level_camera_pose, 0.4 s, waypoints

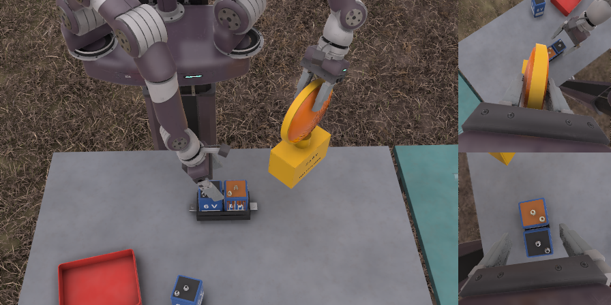R -29 1122 750, 43 90 1, 3 -1 -100, 94. L 193 868 811, -30 90 -33, -72 1 69, 44. Base. Camera 1266, 0 80 60, 100 0 0
R493781437543590501503499400094 L548717453470590467428501569044 B500500500

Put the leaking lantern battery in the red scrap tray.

R506796437543590501503500400094 L548717453470589467428501569034
